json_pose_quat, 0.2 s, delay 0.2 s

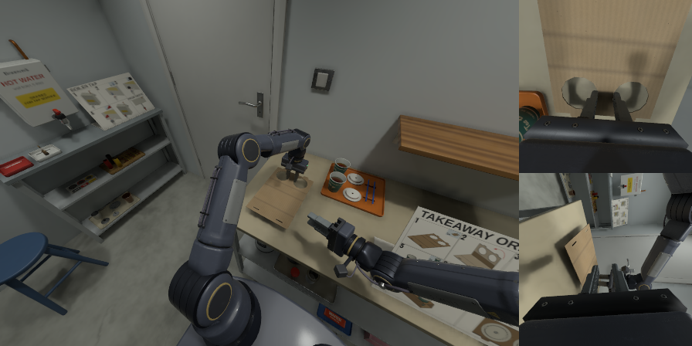R 386 37 156, 31 93 -19, 3 19 98, 24. L 627 191 53, 1 0 -100, 5 100 0, 28. Base. Camera 45 40 664, 62 35 -70, 49 -87 0
{"right": {"position": [0.386, 0.037, 0.156], "rotation": [0.113, 0.112, 0.762, 0.628], "gripper": 0.024}, "left": {"position": [0.627, 0.191, 0.053], "rotation": [0.003, 0.025, 1.000, 0.001], "gripper": 0.028}, "base": [0.000, 0.000, 0.000]}

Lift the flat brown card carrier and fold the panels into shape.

{"right": {"position": [0.405, 0.091, 0.145], "rotation": [0.119, 0.121, 0.714, 0.679]}, "left": {"position": [0.565, 0.176, 0.131], "rotation": [0.002, 0.142, 0.990, -0.002], "gripper": 0.000}}
